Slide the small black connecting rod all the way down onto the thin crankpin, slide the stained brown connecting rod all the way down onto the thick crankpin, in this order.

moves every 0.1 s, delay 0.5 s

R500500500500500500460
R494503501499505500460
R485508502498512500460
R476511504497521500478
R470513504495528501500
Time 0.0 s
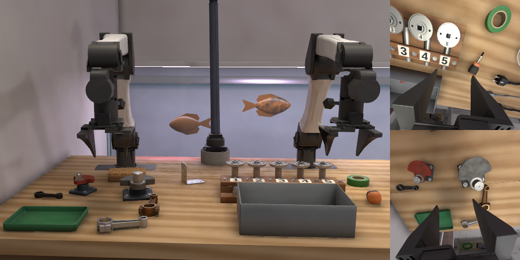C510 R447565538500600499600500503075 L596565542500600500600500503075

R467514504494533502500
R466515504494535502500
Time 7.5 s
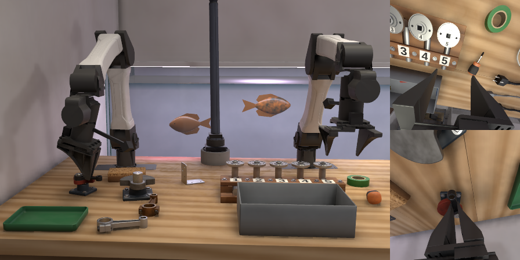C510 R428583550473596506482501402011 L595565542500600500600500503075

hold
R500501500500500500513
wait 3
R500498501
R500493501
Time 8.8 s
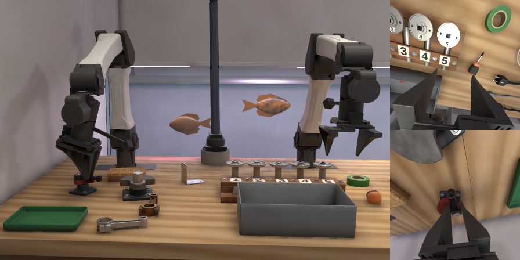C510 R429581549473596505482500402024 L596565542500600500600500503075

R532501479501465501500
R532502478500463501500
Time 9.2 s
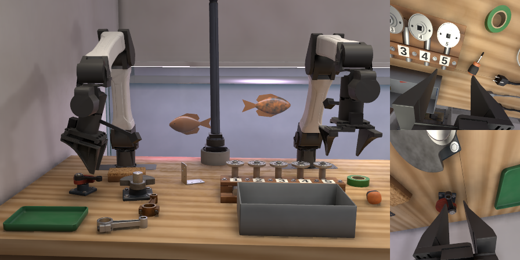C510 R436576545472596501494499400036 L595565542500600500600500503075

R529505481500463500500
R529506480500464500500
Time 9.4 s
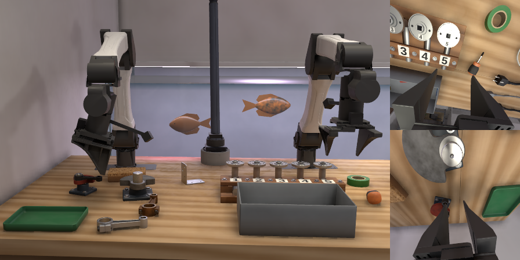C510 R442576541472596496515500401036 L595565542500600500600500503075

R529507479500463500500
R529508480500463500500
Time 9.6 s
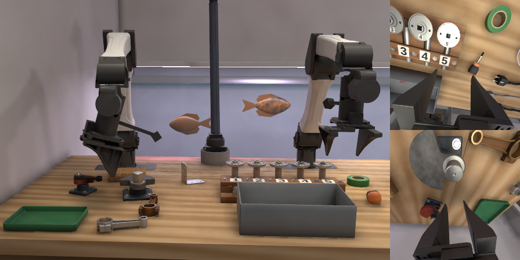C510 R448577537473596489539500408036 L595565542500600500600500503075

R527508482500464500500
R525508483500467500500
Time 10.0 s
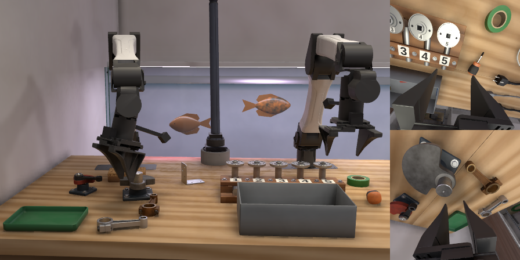C510 R460579529482596478581501441036 L595565542500600500600500503075

R512505493499484500500
R507503495500491500500
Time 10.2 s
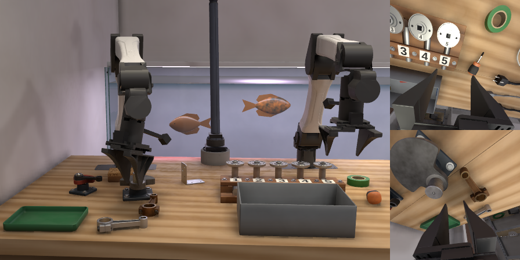C510 R464580526487596475590501456036 L595565542500600500600500503075

R503501497
hold
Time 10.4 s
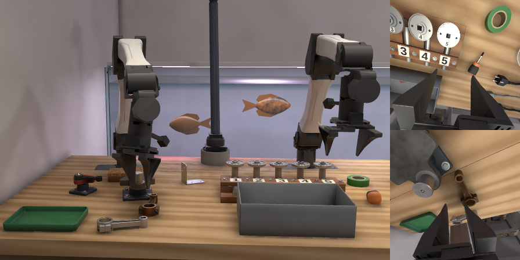C510 R469582523492596473597501476036 L595565542500600500600500503075

hold
R504509501500499499500
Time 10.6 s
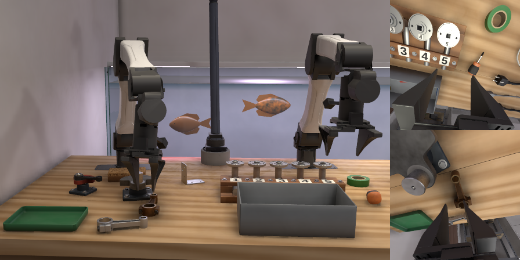C510 R471583522495596472599501489036 L595565542500600500600500503075

R507518502500499498500
R505522502
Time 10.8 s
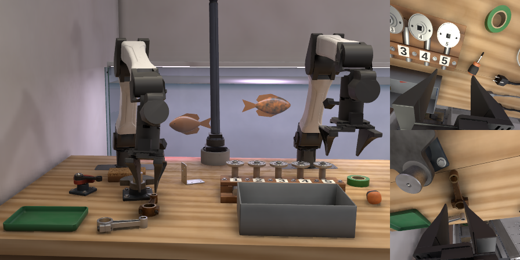C510 R472583521497596471600501493036 L595565542500600500600500503075

R503521501
R502517500
R502513499
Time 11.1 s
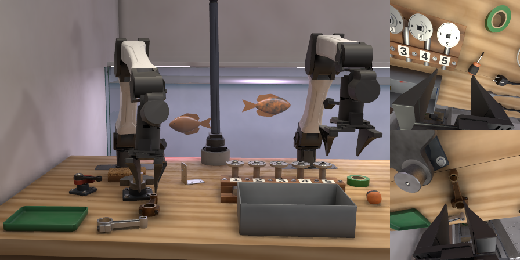C510 R473583521497596471600501494036 L595565542500600500600500503075

R502508499
hold
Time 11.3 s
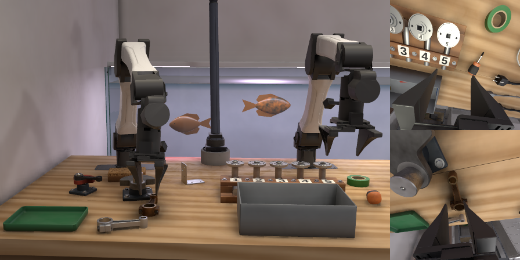C510 R474587521498596471600500494036 L595565542500600500600500503075

hold
R501502500500500499471
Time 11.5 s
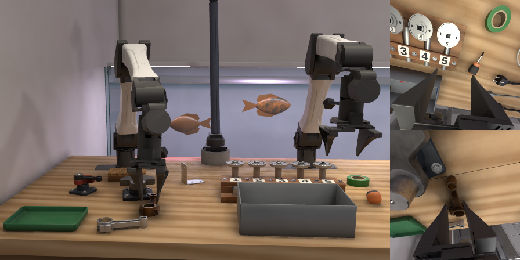C510 R474590522498596471600500494036 L596565542500600500600500503075

hold
hold
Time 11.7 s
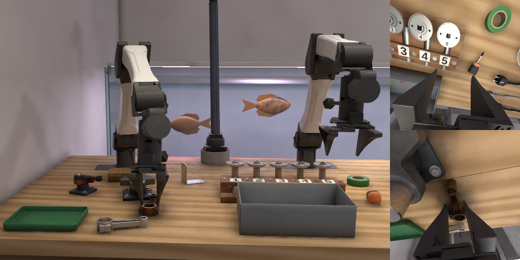C510 R474592521498596471600500495036 L595565542500600500600500503075

hold
hold
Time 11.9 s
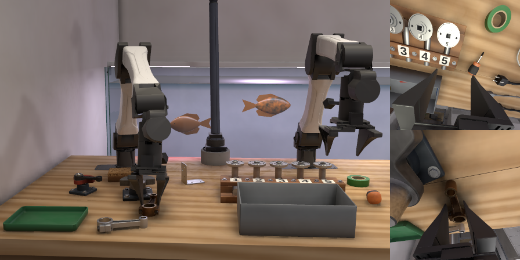C510 R474593521498596471600500495036 L595565542500600500600500503075

hold
R502490502
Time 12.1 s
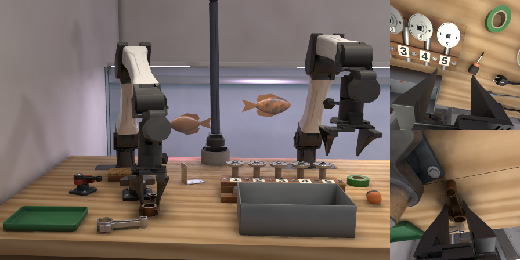C510 R474593521499596471600500495017 L595565542500600500600500503075

R502477505
R499463513
R494455522
R488456532
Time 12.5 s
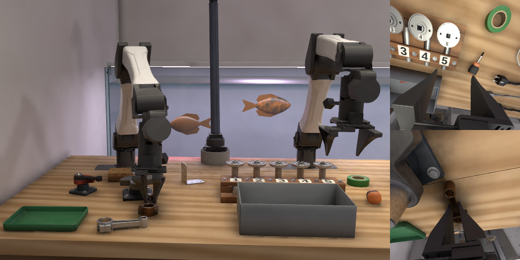C510 R474593521499596471600500495016 L595565542500600500600500503075

R483462540
R479474541
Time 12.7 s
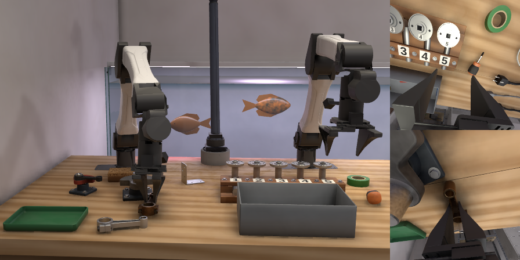C510 R474591522499596472600500495016 L595565542500600500600500503075

R476484539
R477494531
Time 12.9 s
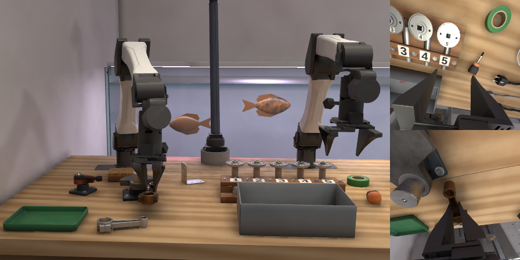C510 R473582526499596471600500495016 L595565542500600500600500503075

R481500522
R489502511
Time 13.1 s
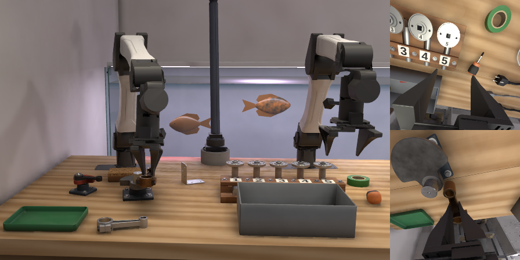C510 R470574533499596471600499494016 L596565542500600500600500503075

R495501504
hold
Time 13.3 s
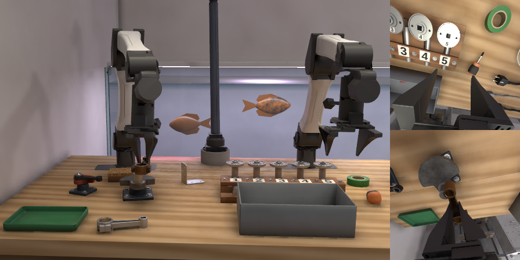C510 R466571540499596471600499494016 L595565542500600500600500503075

hold
R504502503
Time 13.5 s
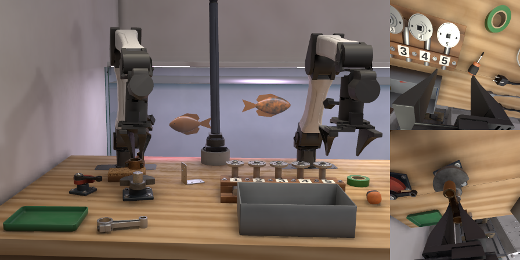C510 R463570544499596472600499494016 L596565542500600500600500503075

R507504507
R509507509
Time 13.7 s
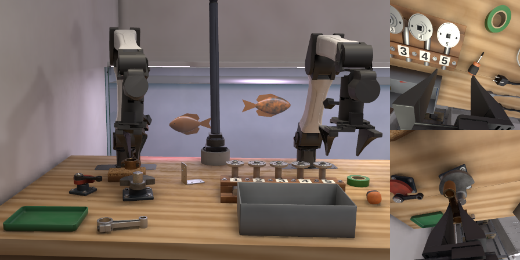C510 R460571546499596472600500494016 L595565542500600500600500503075

R509507507
R507508505
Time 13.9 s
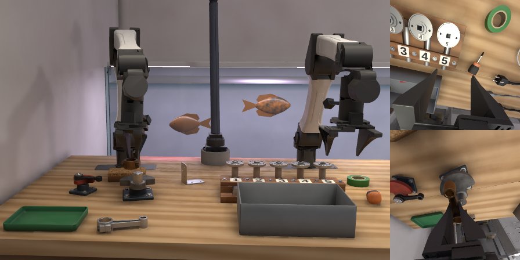C510 R460571546499596472600500494016 L595565542500600500600500503075

R505507502
hold
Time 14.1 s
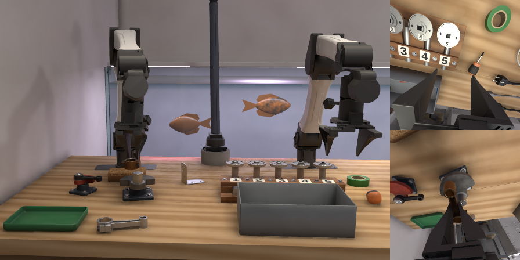C510 R461572548499596472600500495016 L595565542500600500600500503075

hold
hold
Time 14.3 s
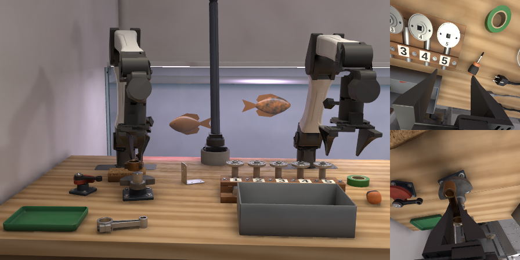C510 R463573549499596472600499495016 L595565542500600500600500503075

R499501500
R498502499
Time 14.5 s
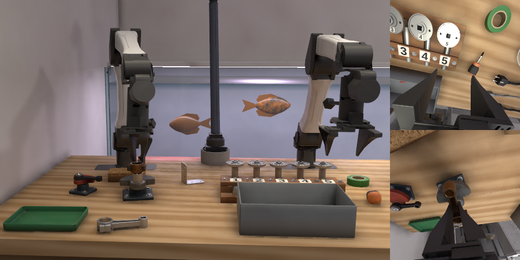C510 R464575551499596472600499495016 L595565542500600500600500503075

R499502498
R500503498
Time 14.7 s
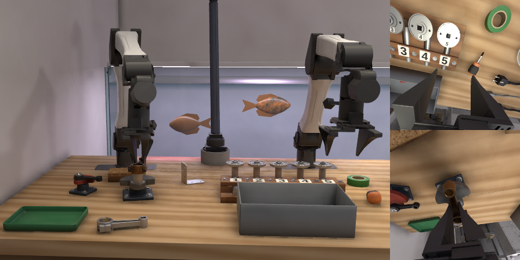C510 R464575550499596471600499495016 L595565542500600500600500503075

R500504498
R500504498
R500503498499500499500
hold
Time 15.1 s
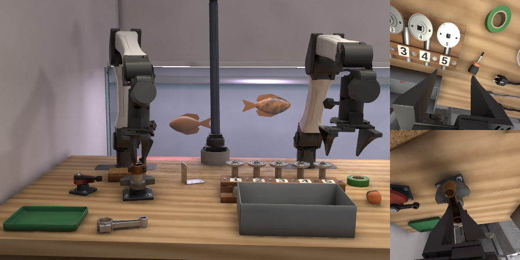C510 R464575550499596471600499495016 L595565542500600500600500503075

hold
hold
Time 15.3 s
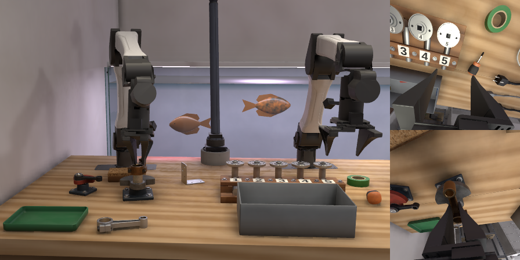C510 R464576550499596472600499495016 L595565542500600500600500503075

R500503499
R500506499
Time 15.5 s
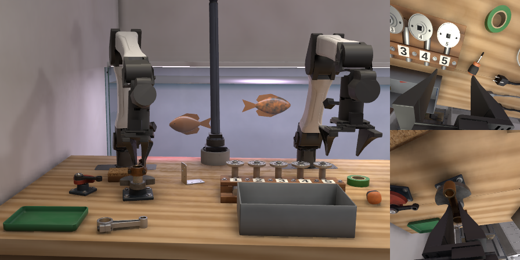C510 R464577550499596472600499494016 L595565542500600500600500503075

R500508499
R500508498
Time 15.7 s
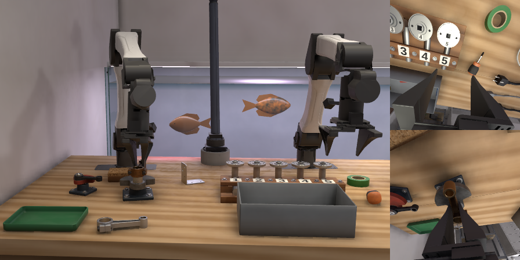C510 R464577550500596472600499494016 L595565542500600500600500503075

R500509498
R499509498
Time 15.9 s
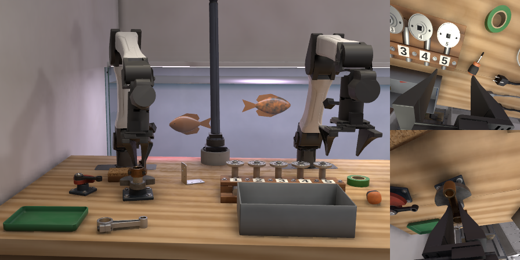C510 R464577550500596472600499494016 L595565542500600500600500503075

R499507498
hold
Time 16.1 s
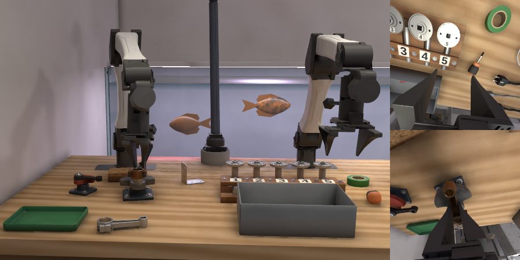C510 R464579550500596471600498494016 L595565542500600500600500503075

hold
R500500500500500500500
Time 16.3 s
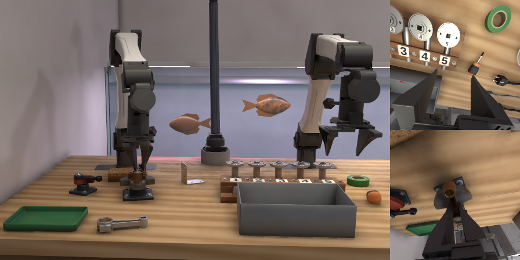C510 R464581550500596471600498494016 L595565542500600500600500503075

hold
hold
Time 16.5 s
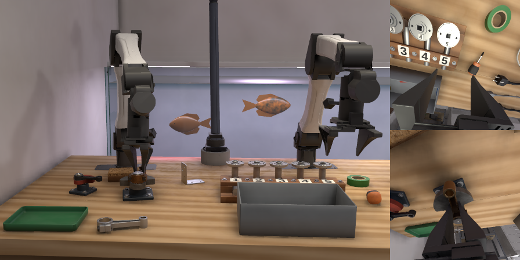C510 R464581550500596471600498495016 L595565542500600500600500503075

hold
R500501500500500500514
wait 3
R500497499
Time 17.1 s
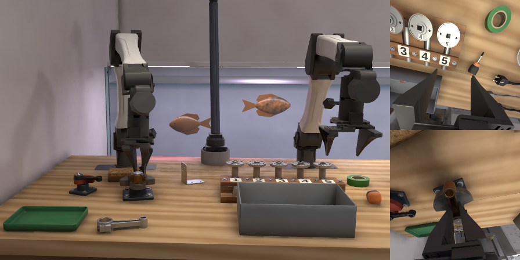C510 R464581550500596471600498495016 L595565542500600500600500503075

R500489499
R500479500
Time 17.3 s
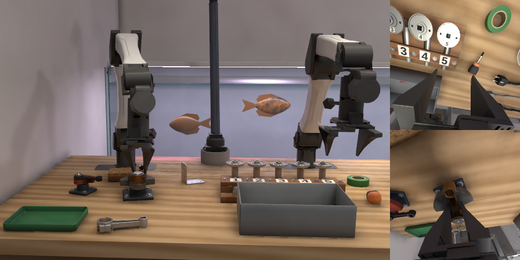C510 R464581550500596471600498495030 L595565542500600500600500503075

R499472503
R496469507
R492469512
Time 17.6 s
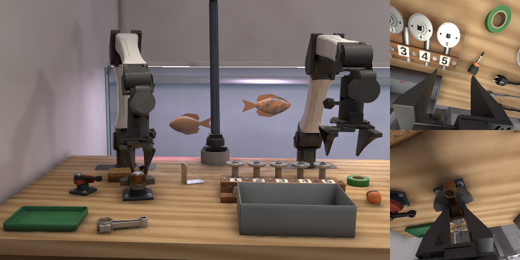C510 R464581550500596471600498495030 L595565542500600500600500503075

R490471514
R490476513
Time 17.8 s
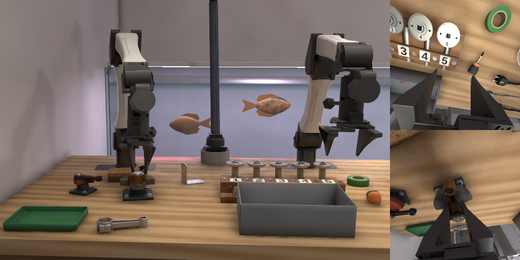C510 R464579550500596471600498495030 L595565542500600500600500503075

R492483510
R496491506500500500500
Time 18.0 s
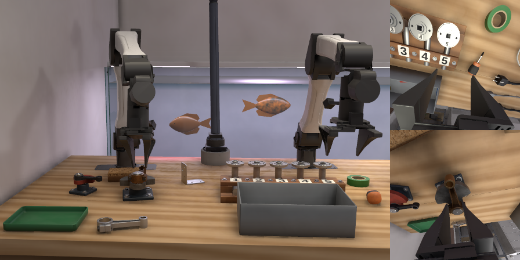C510 R464572551500596471600498494030 L595565542500600500600500503075

hold
R500498501
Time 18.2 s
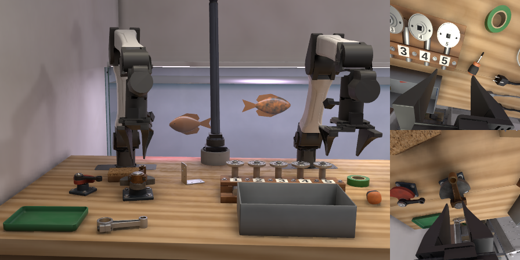C510 R462567553500596471600498494030 L596565542500600500600500503075

hold
hold
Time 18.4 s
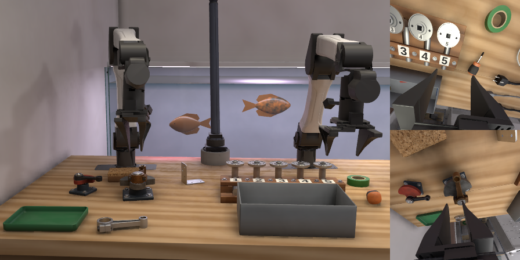C510 R460564555500596471600498494030 L596565542500600500600500503075

hold
hold
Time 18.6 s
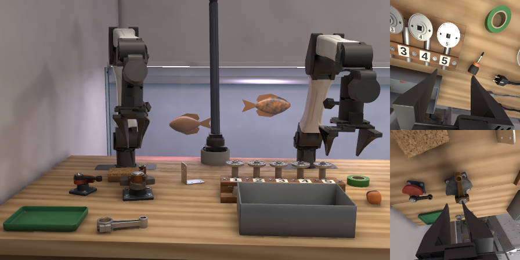C510 R460562555500596471600499494030 L595565542500600500600500503075

hold
hold
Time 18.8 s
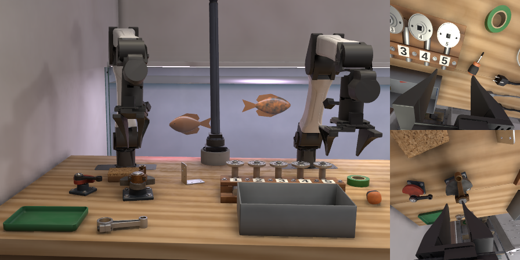C510 R460562555500596471600498494030 L595565542500600500600500503075

hold
hold
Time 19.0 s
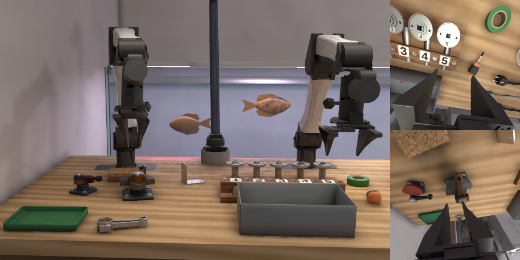C510 R460562555500596471600498494030 L595565542500600500600500503075

hold
hold
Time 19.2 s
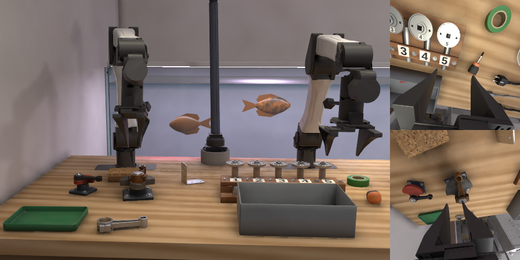C510 R460562555500596471600498494030 L595565542500600500600500503075

hold
hold
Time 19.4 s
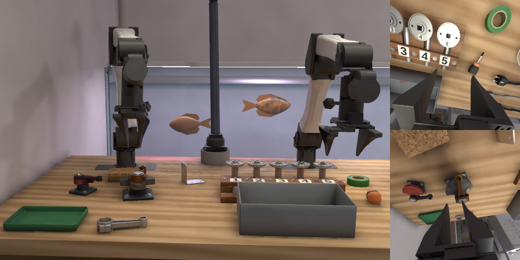C510 R460562555500596471600498494030 L595565542500600500600500503075

done
